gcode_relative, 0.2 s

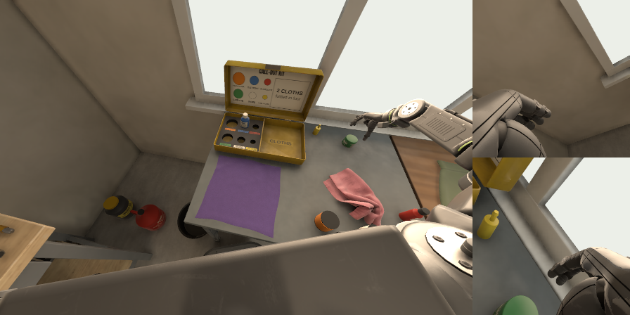R 513 -609 91, 0 0 -100, 100 0 0, 74, tips 13 -3 105, 20 83 106, 5 83 105, -9 34 56, -18 33 49. L 445 352 565, 0 0 -100, -100 0 0, 81, tips 13 10 103, 18 -89 104, 3 -90 105, -11 -90 102, -24 -88 86. Base. Head -9 56. Camera 122 -11 595, 55 -8 -83, -15 -99 0

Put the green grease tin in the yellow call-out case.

T1 G91 G1 X-0.1 Y1.2 Z-19.8 A0.0 B0.0 C0.0 S67.5
T1 M100 (thumb) 0.1 1.4 0.2
T1 M100 (index) -0.1 -1.8 0.2
T1 M100 (middle) 0.0 -2.9 0.0
